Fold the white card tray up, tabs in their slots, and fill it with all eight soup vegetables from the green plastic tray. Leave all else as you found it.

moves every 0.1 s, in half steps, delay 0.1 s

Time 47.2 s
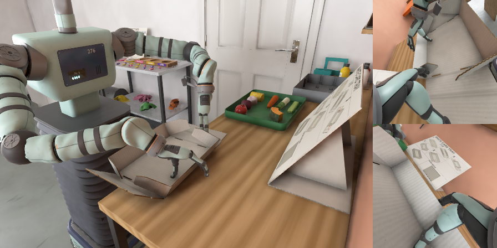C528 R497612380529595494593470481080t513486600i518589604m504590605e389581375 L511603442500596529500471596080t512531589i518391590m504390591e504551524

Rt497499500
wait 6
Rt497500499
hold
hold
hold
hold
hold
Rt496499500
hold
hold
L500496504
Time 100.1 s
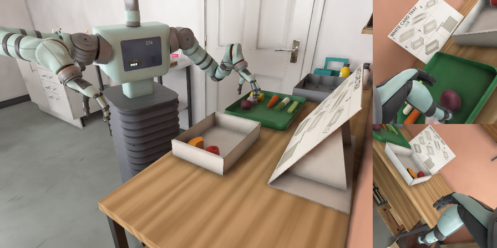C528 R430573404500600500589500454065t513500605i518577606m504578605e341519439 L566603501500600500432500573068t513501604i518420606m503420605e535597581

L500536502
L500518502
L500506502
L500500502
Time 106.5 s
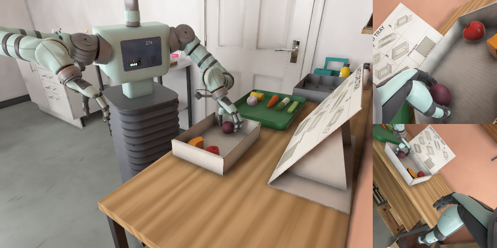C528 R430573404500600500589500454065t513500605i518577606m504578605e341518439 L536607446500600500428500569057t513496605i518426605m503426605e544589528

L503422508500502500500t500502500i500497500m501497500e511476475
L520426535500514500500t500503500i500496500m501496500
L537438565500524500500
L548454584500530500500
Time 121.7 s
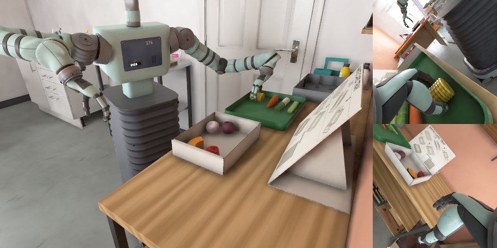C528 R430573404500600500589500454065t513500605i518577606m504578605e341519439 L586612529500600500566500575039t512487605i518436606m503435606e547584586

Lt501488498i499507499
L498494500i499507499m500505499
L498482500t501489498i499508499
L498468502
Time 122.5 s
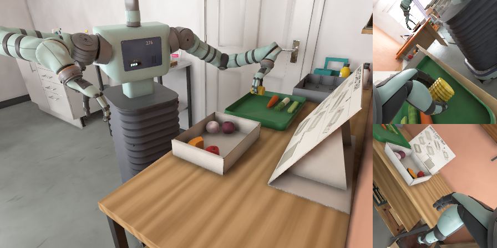C528 R430573404500600500589500454065t513500605i518577606m504578605e341519439 L586600529500600500566500575036t513486604i517437605m503437605e551576589

hold
hold
L484476466498498500500
L466456427
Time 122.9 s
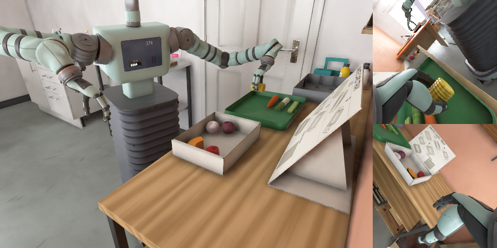C528 R430573404500600500589500454065t513500605i518577606m504578605e341519439 L585599528500600500566500575036t513486604i517437605m503437605e552576588

L458460410500498500500
L457470404e521504442
L457476404e518510434
L455482404498498500500e515510429
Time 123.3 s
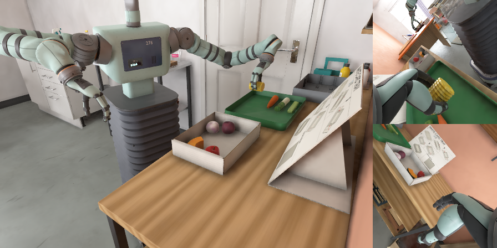C528 R430573404500600500589500454065t513500605i518577606m504578605e341519439 L577591508500600501565500576036t513486604i517437606m503437605e557575576

L455486404e513512427
L455488402498498500500e510510421
L455490402e504510416
L455490402498498500500e498510413
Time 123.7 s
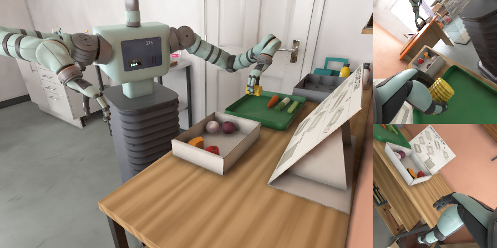C528 R430573404500600500589500454065t513500605i518577606m504578605e341518439 L568589486500600501564500577036t513486604i517437606m503437605e559577559

L455494402e495510411
L455496402498498500500e489508410
L455496402e481504409
L455498402498498500500e475502408
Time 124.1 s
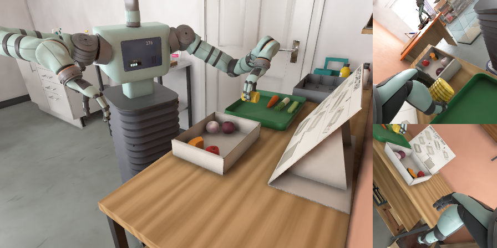C528 R430573404500600500589500454065t513500605i518577606m504578605e341518439 L559589465500600501563500578036t513486604i517437606m503437605e557578540

L453502402498496500500e471500408
L455506402e466498411
L457512404t499489498e460496415
L460520413e457498424
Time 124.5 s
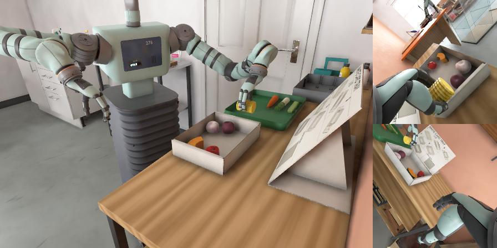C528 R430573404500600500589500454065t513500605i518577606m504578605e341518439 L549590443499600501562500579036t513486604i517437606m503437605e550577521

L474532447498498498500
L490544485
L503552504
L509554507
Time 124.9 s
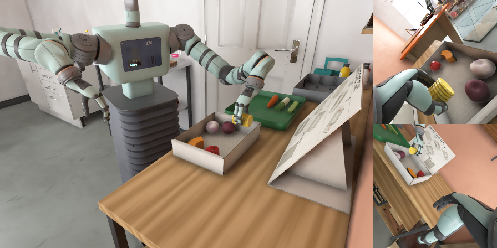C528 R430573404500600500589500454065t513500605i518577606m504578605e341518439 L545599433500600501561500579036t512486604i517437606m503437605e545580516

L507550505
L504542502
L500528502t502488498
L500516502t501491499i500505499m500503499
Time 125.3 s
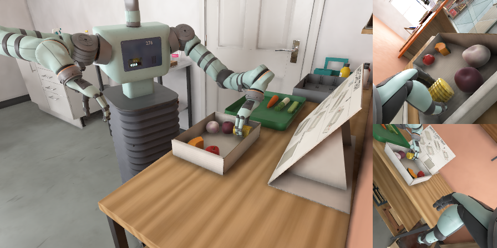C528 R430573404500600500589500454065t513500605i518577606m504578605e341518439 L546610433500600500561500579036t512486604i517437605m503437605e542584518

L500506502t500497500i500502500m500501500
Lt499501500i500499500m500499500
Lt500501500i500499500m500499500
Lt500502500i500498500m500498500
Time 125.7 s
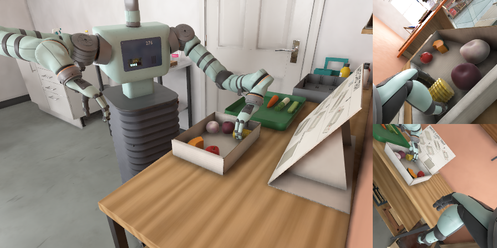C528 R430573404500600500589500454065t513500605i518577606m504578605e341518439 L546612433500600500561500579039t512487604i517436606m503436605e542584518

Lt500502500i500498500m500497500
Lt500505500i500494500m500495500
Lt500503500i500495500
Lt501502500
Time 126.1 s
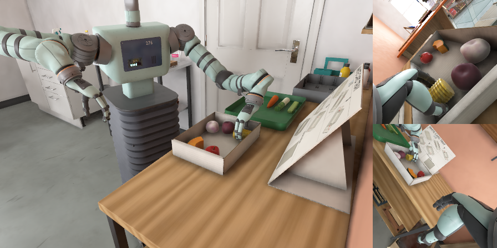C528 R430573404500600500589500454065t513500605i518577606m504578605e341518439 L546612433500600500561500579046t512491604i517432606m503432605e542584518

Lm501499500
hold
hold
hold
L500476504
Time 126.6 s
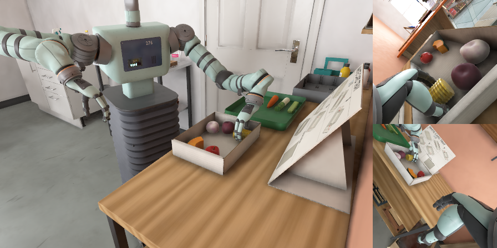C528 R430573404500600500589500454065t513500605i518577606m504578605e341518439 L546612433500600500561500579049t513492604i517430606m504430605e542584518

L500452504
L500430502
L503416506500498500500t500503500i500497500m500497500e517468490
L515430528500484500500t500508500i500492500m500491500
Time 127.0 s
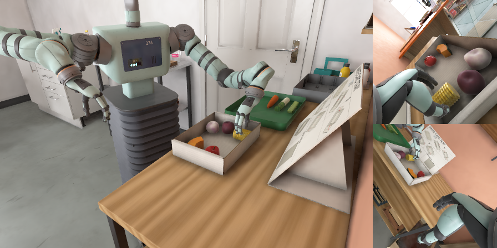C528 R430573404500600500589500454065t513500605i518577606m504578605e341518439 L547600433500600500561500579049t513492604i517430606m504430605e546579517

L528452552500470502500t500513500i500487500m500486500
L536470567500464502500t500516499i500485499m500484500
L542478571500462500500
L542484571500462500500i500495499e520510569
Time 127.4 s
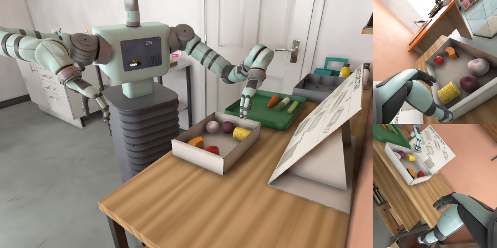C528 R430573404500600500589500454065t513500605i518577606m504578605e341518439 L553591445500600500541500591080t512507604i517414605m504414606e552580530

L540488569500462502500e514510566
L540490569502462502500m500499500e514506566
L538490569502462500500e512502566
L540490569500462500500e510500568
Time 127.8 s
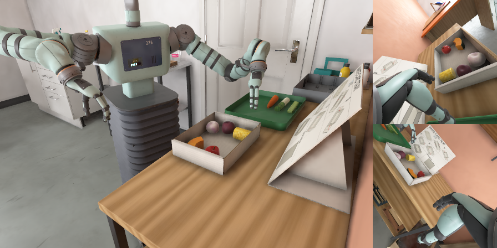C528 R430573404500600500589500454065t513500605i518577606m504578605e341518439 L562589460500600500513500599080t513510603i518411604m504411606e555582546

L540492571500464500500e506498567
L540494571502464500500e502496565
L540494569502462500500e501496563
L540494569500462500500e497496560
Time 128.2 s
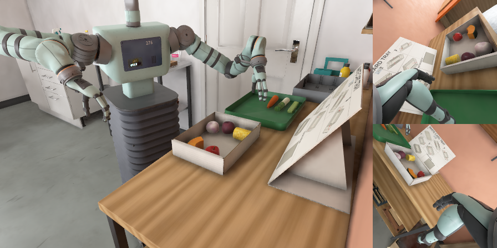C528 R430573404500600500589500454065t513500605i518577606m504578605e341518439 L571587475500600500484500599080t513510603i518411604m504411606e556581561

L540496569500462500500e495496560
L540496569502462498500e493494556
L538496571502462498500e490494553
L540496571500462500500e488494551
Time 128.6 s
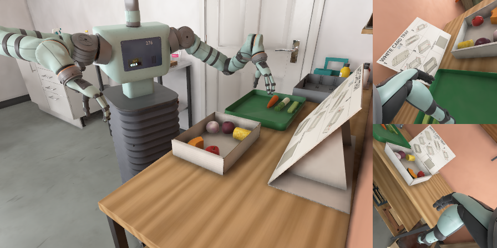C528 R430573404500600500589500454065t513500605i518577606m504578605e341519439 L580587490500600500456500590080t513510603i518411604m504411606e554580574

L540498569500462500500e486496547
L538500569502464500500e487496543
L538502569502464500500e485496541
L540504569500462498500e484498536
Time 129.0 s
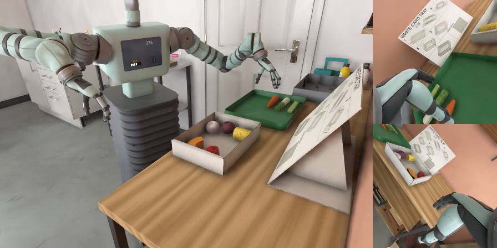C528 R430573404500600500589500454065t513500605i518577606m504578605e341519439 L589587506500600499432500574080t513510603i518411604m504411606e550580584

L537504565500464498500e484500530
L521502541502478500500e490502517
Le498500502
hold
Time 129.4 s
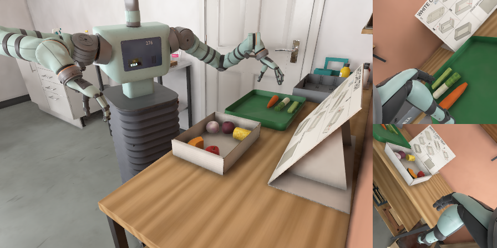C528 R430573404500600500589500454065t513500605i518577606m504578605e341519439 L595588517500600500419500558080t513510603i517411604m504411606e548580589

L498498500
L498506502
L499542506500504500500
L501580508500508500500
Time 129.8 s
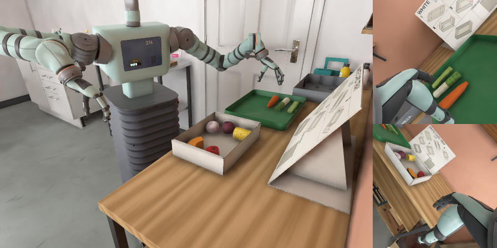C528 R430573404500600500589500454065t513500605i518577606m504578605e341519439 L595590517500600500419500558080t513510603i517411604m504411606e546582589

L501592506
L500582502
L498558502e469534492
L498536502
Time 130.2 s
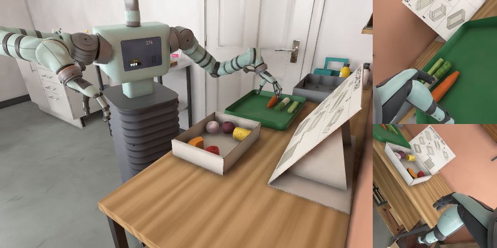C528 R430573404500600500589500454065t513500605i518577606m504578605e341519439 L596609518499600500421499561080t513510603i517411604m504411606e537592588

L498518500
L498506502
hold
hold
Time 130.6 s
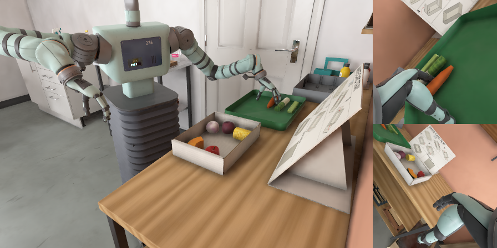C528 R430573404500600500589500454065t513500605i518577606m504578605e341519439 L595613518500600500421500561080t513510603i517411604m504411606e536593588

L500496500t500498501i500503501m500503500
Lt500496501i500505501m500505500
Li500505501
Lt500495501i500503500m500504500
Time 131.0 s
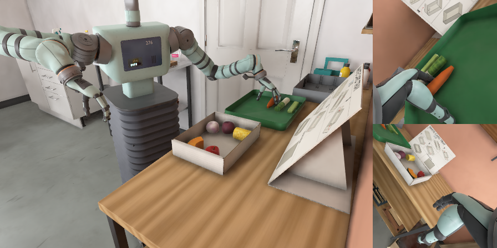C528 R430573404500600500589500454065t513500605i518577606m504578605e341519439 L596613517500600500421500561078t512507604i517418606m504415605e536593588

Li500495499m500504500
Lt500497500m500504500
Lt500497500m500505500
Lm500505500
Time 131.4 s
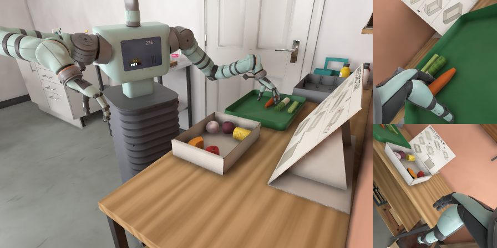C528 R430573404500600500589500454065t513500605i518577606m504578605e341519439 L596613518500600500421500561072t513502605i517415606m504420605e536593588

Lt500498499m500505500
Lt500497500m500505500
Lt500496500m500505500
Lt500495500m500505500
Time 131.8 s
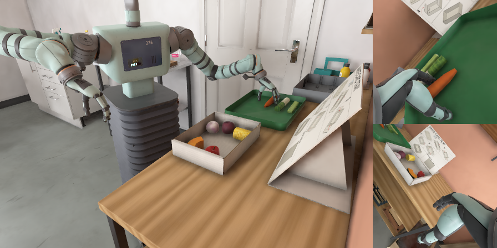C528 R430573404500600500589500454065t513500605i518577606m504578605e341519439 L596613518500600500421500561066t513499605i517415605m504426605e536593588

Lm500505500
Lt500496500m500505500
Lt500496500m500505500
Lt500496500m500505500
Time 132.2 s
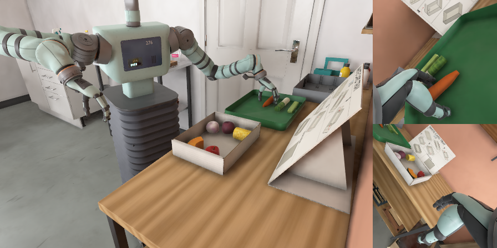C528 R430573404500600500589500454065t513500605i518577606m504578605e341519439 L596613518500600500421500561059t513494605i517414605m504431606e536593588

Lt500496500m500505500
Lt500496500m500506500
Lt500496500m500506500
Lt500496500m500506500
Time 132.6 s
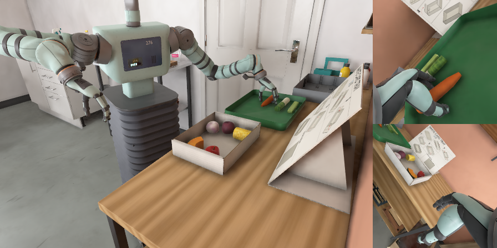C528 R430573404500600500589500454065t513500605i518577606m504578605e341519439 L596613518500600500421500561051t513490605i517414605m504438606e536593588

Lt500496500m500506500
Lm500506500
Lt500497500m500506500
Lt500497500m500506500
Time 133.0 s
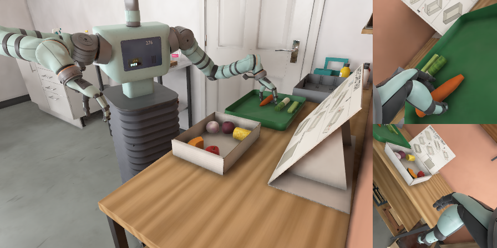C528 R430573404500600500589500454065t513500605i518577606m504578605e341519439 L596613518500600500421500561044t513486605i517414605m504445606e536593588

Lt500497500m500506500
Lt500496500m500506500
Lt500500499m500502499
Lt500496499i500502500m500502498
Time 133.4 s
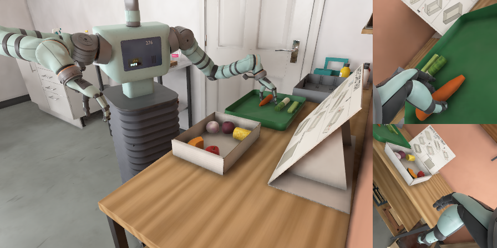C528 R430573404500600500589500454065t513500605i518577606m504578605e341519439 L596613518500600500421500561040t513485605i517414605m504449607e536593588

Lt500491498i500505501m500503497
Lt500489498i500505501m500504498
L498496502
L498484502t500493499i500499500m500506498
